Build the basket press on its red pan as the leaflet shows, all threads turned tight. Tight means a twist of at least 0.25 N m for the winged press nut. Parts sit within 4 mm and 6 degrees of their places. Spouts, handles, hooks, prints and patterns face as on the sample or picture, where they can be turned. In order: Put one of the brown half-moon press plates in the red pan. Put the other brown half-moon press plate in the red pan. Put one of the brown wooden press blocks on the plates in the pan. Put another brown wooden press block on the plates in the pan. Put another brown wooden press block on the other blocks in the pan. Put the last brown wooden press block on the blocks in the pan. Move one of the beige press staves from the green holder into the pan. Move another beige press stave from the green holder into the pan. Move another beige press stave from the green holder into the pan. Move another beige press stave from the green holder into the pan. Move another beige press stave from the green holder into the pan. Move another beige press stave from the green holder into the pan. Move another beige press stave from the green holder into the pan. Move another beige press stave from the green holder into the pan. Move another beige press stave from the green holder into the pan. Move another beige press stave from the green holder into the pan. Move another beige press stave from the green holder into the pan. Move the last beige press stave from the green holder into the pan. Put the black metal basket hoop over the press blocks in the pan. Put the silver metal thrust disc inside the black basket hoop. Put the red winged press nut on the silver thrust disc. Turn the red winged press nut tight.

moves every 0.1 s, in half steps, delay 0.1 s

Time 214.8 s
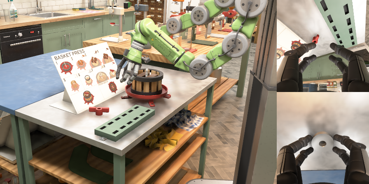C521 R496651744491599505447500415050t518467647i518534646m482533646r482467646e559562696 L488610586462591481543499410034t519525646i518475646m482475647r482525647e574588569

Rt500506500i500495500m500495500r500505500
Rt500501500i500495500m500495500r500505500
Ri500500501m500495500r500505500
Rt500506499i500494499m500494499r500505499
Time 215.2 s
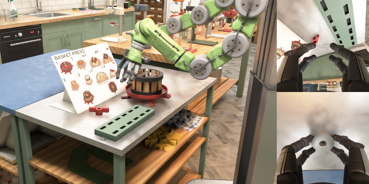C521 R496651744491599505447500415046t519469647i518531647m482528647r482472647e559562696 L488610586462591481543499410034t519525646i518475646m482475647r482525647e574588569

Rt500515496i500482496m500483495r500518495
Rt500524492i500470490m500471489r500530489
Rt500525491i500467487m500468486r500533486
Rm500468487r500531487
hold
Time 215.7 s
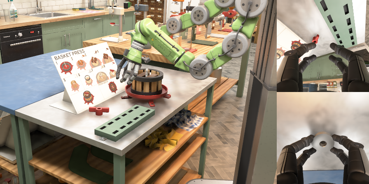C521 R496651744491599505447500415041t519472646i518529646m482527646r482474646e559562696 L487610586462591481543499410034t519525646i518475646m482475647r482525647e574588569

hold
R506482492i500468488m500468487 L497502499500502500500
R507460483 L493508498500504500500
R509440462 L488514495502508499500
R515430435 L484516495502510499500
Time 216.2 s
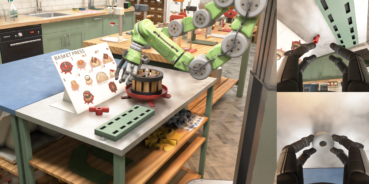C521 R497645741491599505447500415041t519472646i518529646m482527646r482474646e564569691 L485612586462591483540499409034t519525646i518475646m482475647r482525647e573588569

R519432412e538532440 L480520496501512497500e493500498
R518436404 L475526495501514497500
R518444402 L470530497501516497500
R518448402 L466532498502518499500
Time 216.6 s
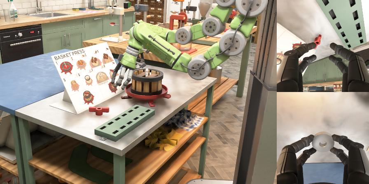C521 R500633724491599506447500415041t519472646i518529646m482527646r482474646e570574681 L481617586463592486533499405034t519525646i518475646m482475647r482525647e571588568

R518448402498500501500 L466532498502518499500
R519448400 L468532497501518497500
R521448399 L468532497501518497500
R521450399 L467532496502518499500
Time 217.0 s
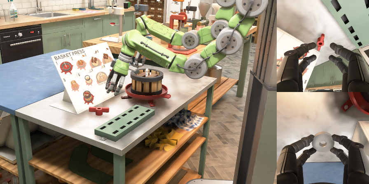C521 R504622701490599506447499415041t519472646i518529646m482527646r482474646e580578667 L472625586463593492518499402034t519525646i518475646m482475647r482525647e566586567

R518452398 L467532496502518499500
R520454397e524486461 L467532496501518497500e484494497
R520454397e524484463 L470530497501516497500e470486497
R522456397e521486466 L474526498501514497500e472482498
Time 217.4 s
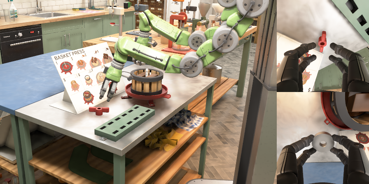C521 R508614682490599506447499415041t519472646i518529646m482527646r482474646e584577660 L465632586464593497507499400034t519525646i518475646m482475647r482525647e562585567

R522460397e520486469 L479520498502512499500e475482500
R524468394e520488469 L483518499500510500500e479486498
R526478395e518490471 L487512498500508500500e481488500
R525490400e519490475 L493508498500506500500e485492500
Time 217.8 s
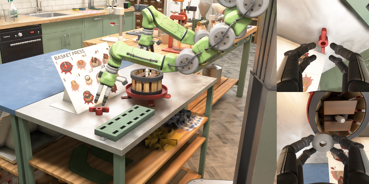C521 R513607658490599506447499415041t519472646i518529646m482527646r482474646e591574652 L460637585466594500498500400034t519525646i518475646m482475647r482525647e556581566

R523502419499500498500e515494481 L497502499e492494500
R518508444e508502487 Le496496499
R511506474e501506496
R504500492e496502499
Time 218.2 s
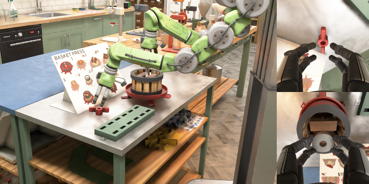C521 R516608645491599506447500415041t519472646i518529646m482527646r482474646e594574649 L459637585466594501497500400034t519525646i518475646m482475647r482525647e556580566

Re494498500
Rt499522493i501467488m501468487r501531487
R504498499
R502504499499500498500
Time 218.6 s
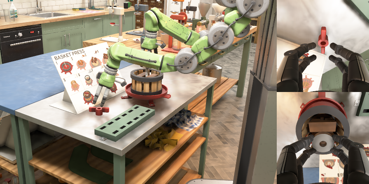C521 R516608645491599505447500415041t519472646i518529646m482527646r482474646e594574649 L459637585466594501497500400034t519525646i518475646m482475647r482525647e556581566

R501510502
R501518502
R500524500
R502530499
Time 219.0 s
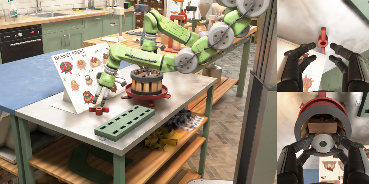C521 R516613646492600505447500415041t519472646i518529646m482527646r482474646e593577649 L459637585466594501497500400034t519525646i518475646m482475647r482525647e556581566

R502532499
R504526499
R504518499
R502508499
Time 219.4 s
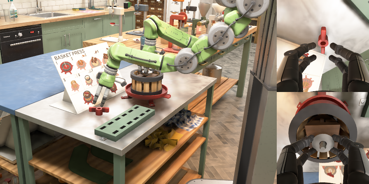C521 R516618646492600505447500415041t519472646i518529646m482527646r482474646e594580649 L459637585466594501497500400034t519525646i518475646m482475647r482525647e556581566

hold
hold
R502500499t499517495i501475492m501475491r501524491 L500522500
R502502499t500506499i500491498m500491498r500508498 L499544498500498500500t500498500i500502500m500503500r500497500
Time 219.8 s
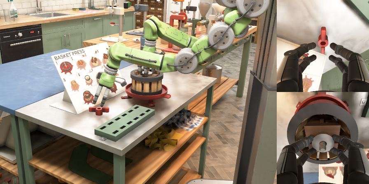C521 R516619646492600505447500415041t519472646i518529646m482527646r482474646e594581649 L459638585466594501497500400034t519525646i518475646m482475647r482525647e556581566

Rt500499500i500501500m500501500r500499500 L501550497t500496500i500504500m500505500r500495500
R503498501t500499500i500501500m500501500r500499500 L499542498t500496500r500495500
R503486501t500498500i500501500m500501500r500499500 L502526499t500496500i500504500m500505500r500495500
R503468501t500498500i500502500m500502500r500498500 L502506499t500496500i500504500m500505500r500495500
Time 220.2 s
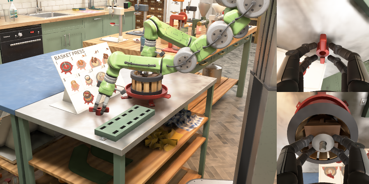C521 R516618646492600505447500415046t519470647i518532646m482529646r482472646e594580649 L459648585466594500498500400026t519520646i518479646m482480647r482520647e555580566

R500448513501500502500t500495500i500505500m500506500r500493500 L504498501t500496500i500504500m500505500r500495500
R499440530501500504500m500507500 Lt500496500i500504500m500505500r500495500
R501446556502500508500i500503500r500494500 Lt500496500i500504500m500505500r500495500
R504460580505500509500 Lt499500500i500504500m500500499r500499500
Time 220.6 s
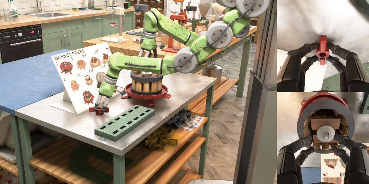C521 R515607652489599506447499415055t519465647i518536646m482535646r482466646e594575651 L459648585466594500498500400018t519516647i518483646m482484647r482515647e555580566

R510472598506500506500t499499500e510486520 Lt500497499i500505499m500507498r500493498e496500501
R514478605506500506500e510488520 Lt500488495i500517493m500519492r500481492
R518482605506500506500 Lt500483493i500522490m500524489r500476488
R520486605506500506500 Li500521490
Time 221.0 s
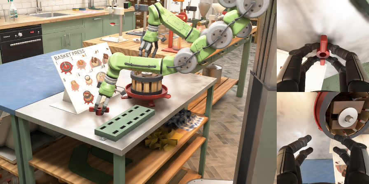C521 R517602672484598509447499415055t518464647i518536646m482536646r482465646e596573654 L459648585466594500498500400013t519514646i518486646m482487646r482513647e555581566

R525490605506500506500 Li500521490m500522489r500477489
R528494604506500505500
R530496602506502505500
R530498595506502506500
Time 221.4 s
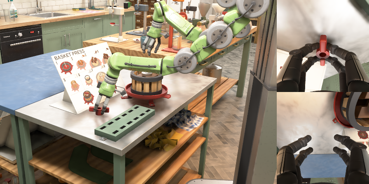C521 R523601697479597512447500415056t518464647i518536646m482536646r482464646e598574660 L459648585466594500498500400011t519513645i518486646m482488646r482512646e555581566

R526500576506500505500
R521502552505500503500
R512502526
hold
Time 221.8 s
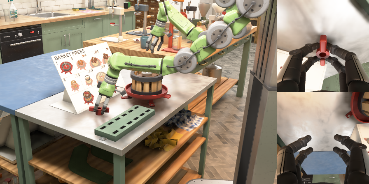C521 R526601710477596515447500415056t518464647i518536646m482536646r482464646e599575662 L459648585466594500498500400011t519513645i518486646m482488646r482512646e555581566

hold
hold
hold
hold
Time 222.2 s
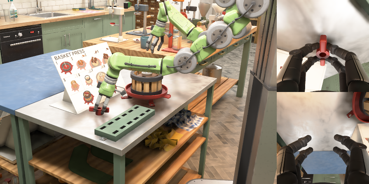C521 R526601710477596515447501415056t518464647i518536646m482536646r482464646e599575662 L459648585466594500498500400011t519513645i518486646m482488646r482512646e555581566

L502496499
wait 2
L504476501500502500500
L511454507500506500500
L524438522501516502500t499486493i500523489m500524488r500476488
L541434537501528502500t499484492i500526487m500527486r500474486
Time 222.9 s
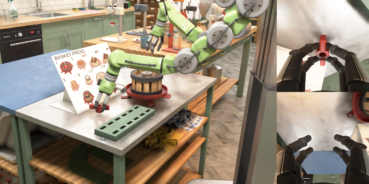C521 R526601710477596515447501415056t518464647i518536646m482536646r482464646e599575662 L460643587466594502494500400011t519513645i518486646m482488646r482512646e558583566

L550436547500536500500t499482491i500529485m500530484r500471484
L552444551500538500500t499481490i500530483m500531482r500469483
R502498499 L552450551500540500500
L552452551502540499500r500470483
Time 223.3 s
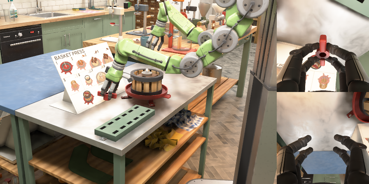C521 R527601710477596515447501415056t518464647i518536646m482536646r482464646e599575662 L470630597467594510469500405010t519512645i518486646m482488646r482512646e564586568

L552454551501540497500
L553454550499540498500
L554454552500540500500
L554456552500540500500
